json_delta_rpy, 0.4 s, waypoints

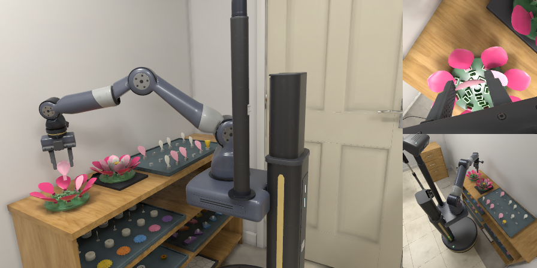R 593 354 134, 11 -9 -99, -57 -82 1, 46. Base. Camera -411 939 468, 52 -82 -22, -85 -53 -4

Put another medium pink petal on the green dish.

{"arm": {"position": {"x": 1.5, "y": 0.1, "z": -44.2}, "rotation": {"roll": 0.1, "pitch": 1.0, "yaw": 0.0}, "grip": 0.41}}
